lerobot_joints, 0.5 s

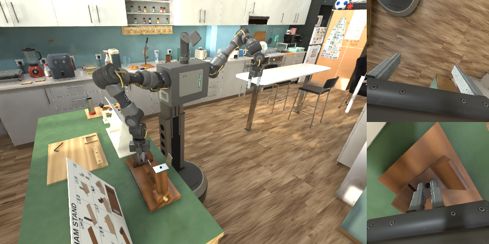R joints -41 121 -16 128 -27 -12 162, 282 -502 907, 1 0 -100, 55 84 1, 14. L joints -4 129 12 129 -67 33 142, 344 454 1190, 0 0 -100, 0 100 0, 110. Torso joints 794. Base. Camera 1117 -860 1638, -68 55 -48, 62 78 1
{"right_j1.pos": -40.9, "right_j2.pos": 120.5, "right_j3.pos": -15.7, "right_j4.pos": 128.3, "right_j5.pos": -26.8, "right_j6.pos": -11.6, "right_j7.pos": 162.3, "right_grip.pos": 12, "left_j1.pos": -4.3, "left_j2.pos": 129.4, "left_j3.pos": 12.3, "left_j4.pos": 128.8, "left_j5.pos": -67.0, "left_j6.pos": 33.5, "left_j7.pos": 141.7, "left_grip.pos": 100, "t1.pos": 793.5, "forward.pos": 0.0, "left.pos": 0.0, "turn_left.pos": 0.0}

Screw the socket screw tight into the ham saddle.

{"right_j1.pos": -41.7, "right_j2.pos": 121.6, "right_j3.pos": -16.2, "right_j4.pos": 128.1, "right_j5.pos": -25.1, "right_j6.pos": -11.2, "right_j7.pos": 142.1, "right_grip.pos": 15, "left_j1.pos": -4.4, "left_j2.pos": 129.4, "left_j3.pos": 12.3, "left_j4.pos": 128.7, "left_j5.pos": -67.0, "left_j6.pos": 33.3, "left_j7.pos": 141.6, "left_grip.pos": 100, "t1.pos": 794.1, "forward.pos": -0.2, "left.pos": 0.0, "turn_left.pos": 0.0}
